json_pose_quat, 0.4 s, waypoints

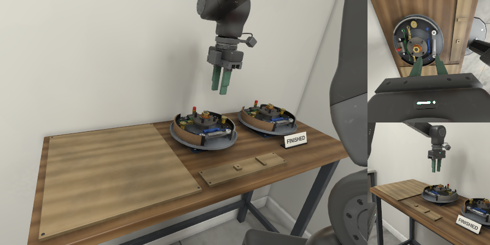R 521 210 201, 0 0 -100, -80 -59 0, 33. Base. Camera -142 242 386, 90 9 -43, 15 -99 9
{"arm": {"position": [0.521, 0.210, 0.201], "rotation": [0.002, -0.893, 0.451, 0.000], "gripper": 0.033}, "base": [0.000, 0.000, 0.000]}

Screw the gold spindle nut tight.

{"arm": {"position": [0.489, 0.188, 0.213], "rotation": [0.002, -0.957, 0.291, 0.000]}}
